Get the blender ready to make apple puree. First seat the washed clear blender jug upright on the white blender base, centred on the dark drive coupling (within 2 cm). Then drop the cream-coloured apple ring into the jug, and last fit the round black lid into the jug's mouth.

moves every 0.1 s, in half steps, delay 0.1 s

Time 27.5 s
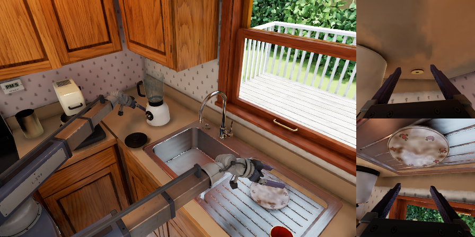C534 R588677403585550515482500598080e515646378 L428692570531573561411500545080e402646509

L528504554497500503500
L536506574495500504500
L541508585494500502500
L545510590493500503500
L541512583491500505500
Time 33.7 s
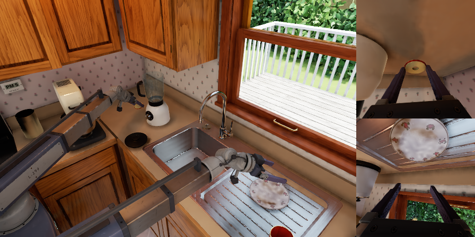C534 R588668403585550515482500598080e515637378 L428683569531573561411500545055e401637507

R500434497e494450499 L499434498e497450493
R499436498e497452500 L499436498e498452494
R500442500e498452501 L500440500e499452498
R499444498e498452501 L499440498497500503500e499452498
R500444497e500450500 L500440497e500450497
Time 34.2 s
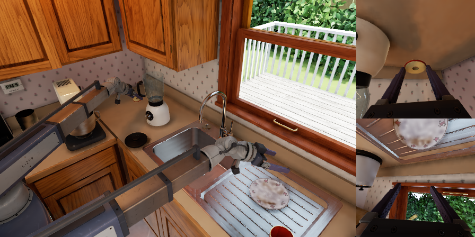C534 R588654403586548516482500598080e514624378 L428669570532572562411500545055e400624507

R500442497e500452500 L500440497e500452497
R500444497e500452500 L502442499e500452500
R500444500e498452501 L500442500e500452500
R499442498e498450501 L499440498e499450498
R499444498e498452501 L499440498e499452498
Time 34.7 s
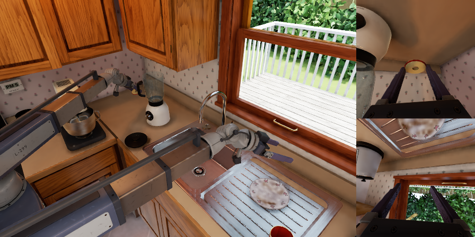C534 R588642403586548516482500598080e514612378 L428657569532572562411500545055e400612506

R500444497e500452500 L499440498e499452498
R502444499e500452500 L499440498e500452500
R500444497e500452500 L500442497e500452500
R499444498e498450501 L500442497e500450500
R499442498e498450501 L502440499e500450500
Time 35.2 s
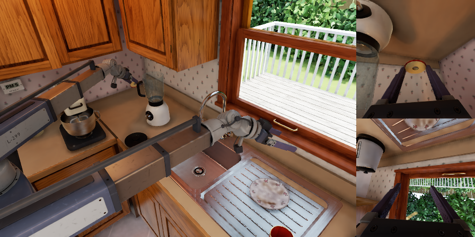C534 R588630403586548516482500598080e514599378 L428644569532572562411500545055e400599506

R500444500e498450501 L500442500e500450500
R499444498e500452500 L499442498e500452500
R500442497e500452500 L499440498e499452498
R500444497e500450500 L499442498e499450498
R500444497e500452500 L499442498e499452498
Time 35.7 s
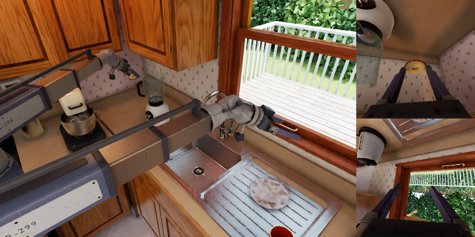C534 R588617403586548516482500598080e514587378 L428632569532572562411500545055e400587506

R499444498e498452501 L500440497e499452498
R499444498e498452501 L500442497e499452498
R499450498e501450502 L500448497e503450503
R500460497e504456502 L500458500e503456507
R500472497e504470502 L500470500e501470504
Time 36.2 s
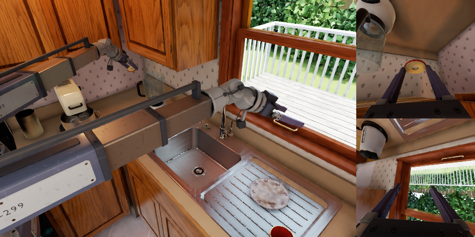C534 R588605403586549515482500598080e515574378 L428620569531573561411500545055e401574507

R500484497e501484502 L499482498e501484502
hold
hold
hold
L510496490
L518496478500502500500
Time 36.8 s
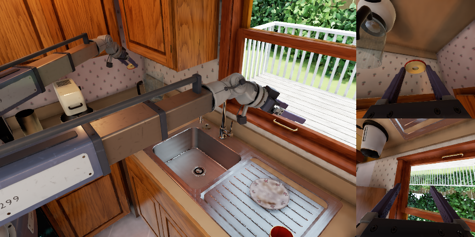C534 R588604403585550515482500598080e515572378 L428618569531573561411500545055e401572507

L536496458500504500500
L550496441500506500500
L566496423500508500500
L574498417500508500500
L577500417498508501500
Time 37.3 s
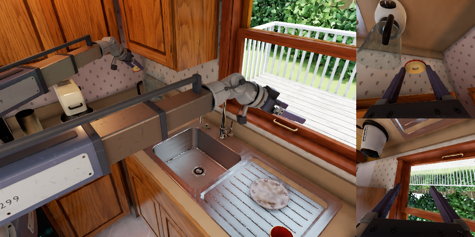C534 R588604403585550515482500598080e515572378 L441618555534573560413500550055e410572494

L576502428496508501500
L568506447494506502500
L556510470493502503500
L544510488493500503500
R500498500 L532508495494500505500
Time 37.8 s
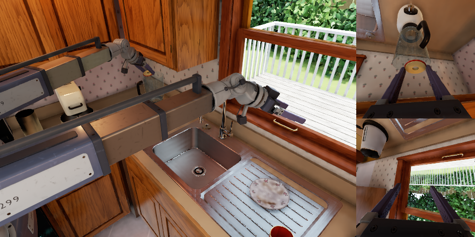C534 R588604403585550515482500598080e515572378 L457620544534576555415500553055e423572487

L517504496
hold
hold
L499496498
hold
hold
L499496498500500500514
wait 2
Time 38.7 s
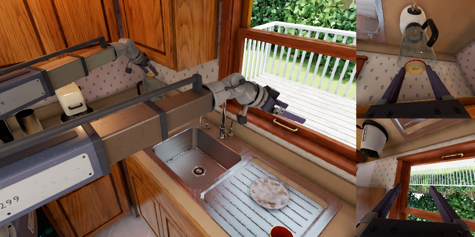C534 R588604403585550515482500598080e515572378 L459621543533577554415500553055e426572488

hold
hold
hold
hold
L494496489502500499500
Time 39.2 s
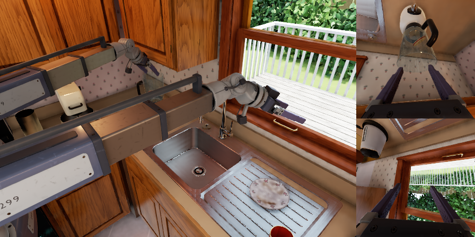C534 R588604403585550515482500598080e515572378 L459621543533577554415500553069e426572488

L487494477
L474494459
L463494442502500499500
L453494422502502499500
L445494410502504499500
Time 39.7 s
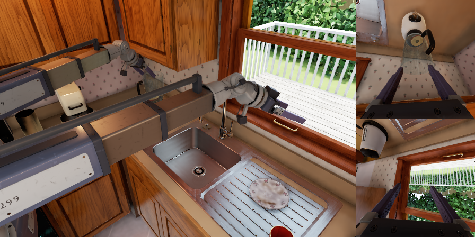C534 R588604403585550515482500598080e515572378 L452620533534576555415500553069e419572476

L445494403502512499500
L446494402502520499500
L452492403503528497500
L456492404503534497500
L462492412503534497500
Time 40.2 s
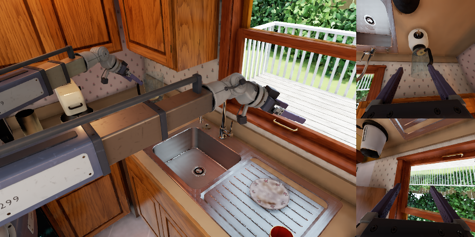C534 R588604403585550515482500598080e515572378 L440619509545574549426500567069e401572455

L467492424503530497500
L475494443500520497500
L483496463500514497500
L493496482
hold
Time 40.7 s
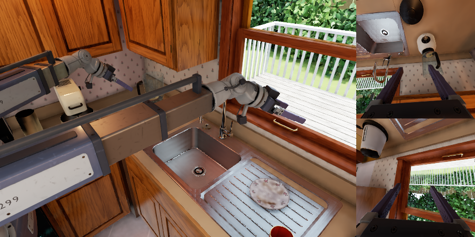C534 R588604403585550515482500598080e515572378 L434618496554573542438500579069e391572447

hold
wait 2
L499500498
R499502498 L499504498
R499510498e500512500 L499512498e502512499
R499522498e500522500 L500522500e502522499
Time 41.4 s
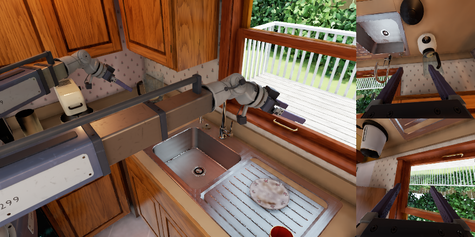C534 R588604403585550515482500598080e515573378 L434619496554573542438500579069e391573447

R500532500e501532502 L500532500e502532499
R502542499e501542502 L500540500e502542499
R502550499e501546502 L499550498e503546500
R499558498e503550500 L499558498e505550503
R499560498e504548502 L500562497e507548505
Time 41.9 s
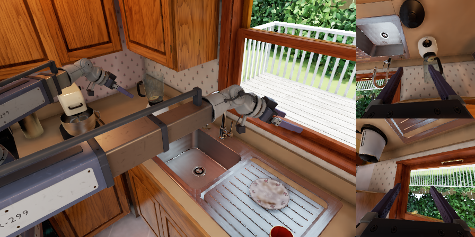C534 R588614403585550515482500598080e515581378 L434628496554573542438500579069e391581447

R499556498e503548500 L502556499502500499500e504548502
R502554499e501548502 L500554500e503548500
R500552500e501548502 L500552500e500548500
R500554500e501548502 L499556498e501548502
R499554498e500548500 L499556498e501548502
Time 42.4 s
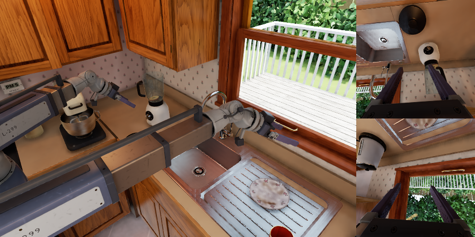C534 R588628403584551515482500598080e515596378 L434643496553574541438500579069e391596447

R499554498e500548500 L499554498e501548502
R499552498e500548500 L500554500e501548502
R500552500e501548502 L500554500e501548502
R500552500e501548502 L500554500e501548502
R500552500e501548502 L499552498e500548500
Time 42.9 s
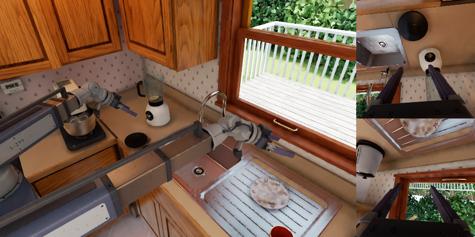C534 R588641403584551515482500598080e515609378 L434655496553574541438500579069e391609447

R499552498e500548500 L499552498e500548500
R499554498e500548500 L499554498e501548502
R499554498e501548502 L502556499e503548503
R502554499e501548502 L502556499e503548503
R502552499e501550502 L500554500e501550502
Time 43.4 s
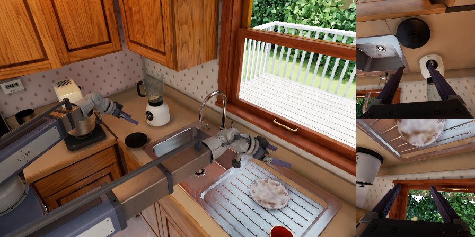C534 R588652403584551515482500598080e515619378 L434666496553574541438500579069e391619447

R500552500e501548502 L499552498e500548500
R499552498e500548500 L499552498e500548500
R499552498e500550500 L499552498e500550500
R499548498e498548501 L500548500e500548500
R500538500e496548501 L500540500e497548497
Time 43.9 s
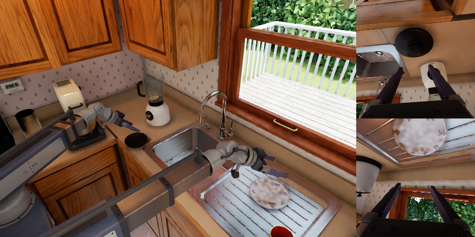C534 R588664403585551515482500598080e515631378 L434679496553574542438500579069e391631447

R500528500e497536500 L500530500e497536497
R500516500e500520500 L499516498e499520498
L499504498
hold
L500498500
hold
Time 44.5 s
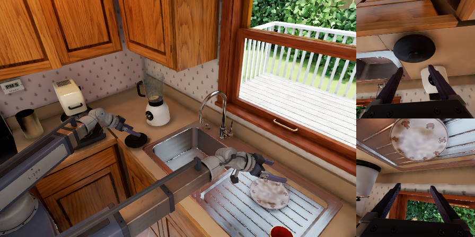C534 R588670403585550515482500598080e515638378 L434684496554573542438500579069e391638447

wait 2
R499504498e500506500 L500504497e500506500
R499518498e500520500 L499518498e500520500
R499534498e500536500 L500534500e500536500
R502544499e501544502 L500544500e501544502
R502540499e501542502 L500540500e500542500
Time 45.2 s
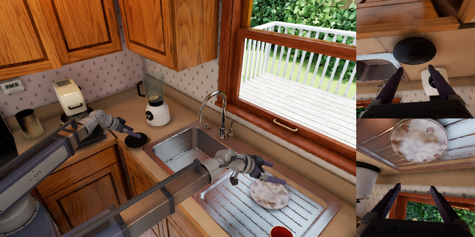C534 R588674403585550515482500598080e515644378 L434689496554573542438500579069e391644447

R500524500e501526502 L499524498e500526500
hold
hold
L500496500
hold
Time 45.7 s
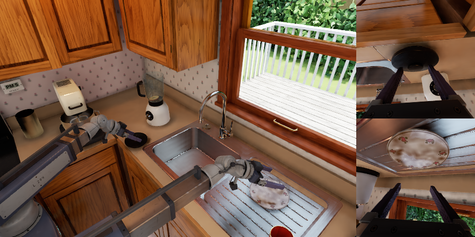C534 R588679403585550515482500598080e515648378 L434693496554573542438500579069e391648447

hold
L500498500500500500460
L502498499500500500460
L500498497500500500460
L499498498500500500460
L499498498500500500460
L500498500500500500460
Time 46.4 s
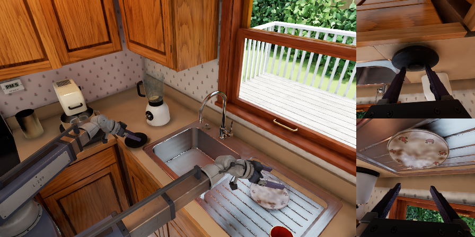C534 R588679403585550515482500598080e515648378 L434693496554573542438500579045e391648447

L500498500500500500490
L500498500500500500490
L500498500500500500490
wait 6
R502494499 L500494500
R502486499e500488500 L500486500e500488500
R499476498e500476500 L499476498e500476500
R499466498e498468501 L500466497e500468500
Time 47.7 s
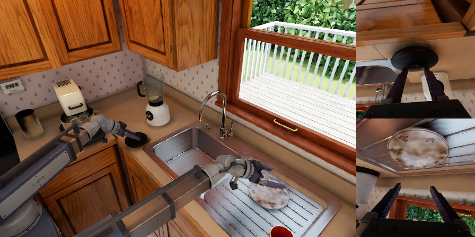C534 R588678403585550515482500598080e515647378 L434693496554573542438500579043e391647447

R499458498e498460501 L499458498e500460500
R500450500e498456501 L500450500e499456498
R500444500e497452500 L500442500e497452497
R500436500e496450501 L499434498e495450494
R499438498e497450500 L499436498e496450495
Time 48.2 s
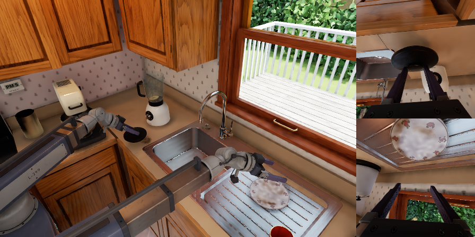C534 R588667403586549515482500598080e515634378 L434681496554572542438500579043e390634446

R499442498e497452500 L499440498e497452497
R499444498e500452500 L500444500e500452500
R502442499e500452500 L502442499e500452500
R502444499e500452500 L502442499e500452500
R500444500e500450500 L500442500e499450498
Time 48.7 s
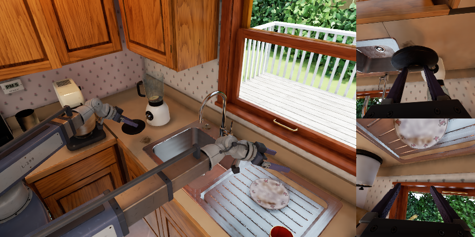C534 R588653403586548516482500598080e514622378 L434668496555572543438500579043e390622446

R499444498e498450501 L499442498e499450498
R499444498e498452501 L499442498e499452498
R499442498e500452500 L499442498e499452498
R500442500e500452500 L500442500e499452498
R500444500e500452500 L500442500e499452498
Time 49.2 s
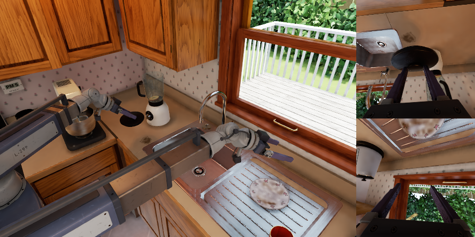C534 R588641403586548516482500598080e514609378 L434656496555572543438500579043e390609446

R500444500e500452500 L500442500e499452498
R499444498e500452500 L499442498e499452498
R500444497e500450500 L499442498e499450498
R500446497e500452500 L499444498e500452500
R502444499e500452500 L500442500e500452500
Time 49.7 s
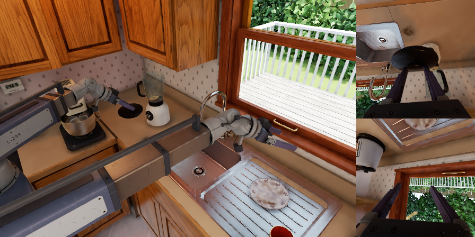C534 R588628403586548516482500598080e514597378 L434643496555572543438500579043e390597446

R500442500e498452501 L502440499e499452498
R500442500e498450501 L502440499e499450498
R499444498e498452501 L499442498e499452498
R499444498e500452500 L499444498e500452500
R499444498e498452501 L499442498e499452498
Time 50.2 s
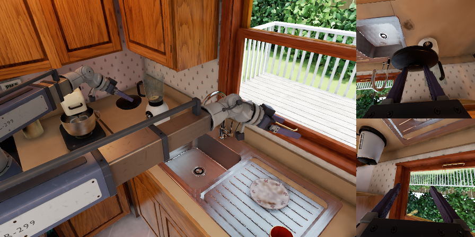C534 R588616403586548516482500598080e514584378 L434631496555572543438500579043e390584446

R499442498e498450501 L500442500e499450498
R500446500e501450502 L500444500e500450500
R500452500e504450502 L499450498e503450503
R502462499e504458502 L500460497e504458502
R500472497e503470500 L500472497e504470502
